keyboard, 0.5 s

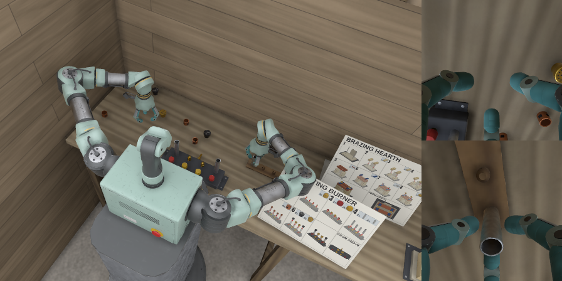R 347 1319 852, 0 100 0, -91 0 -42, 31, tips 0 -24 146, 21 12 146, -20 12 147. L -185 1242 1006, 0 100 0, -26 0 97, 44, tips 0 30 146, 26 -15 146, -26 -15 147. Base. Camera 2232, 8 81 58, 99 -10 0

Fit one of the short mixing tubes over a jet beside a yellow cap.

R> x27 thumb 0 9 0 index -9 -5 -1 middle 9 -6 -1 L> x1
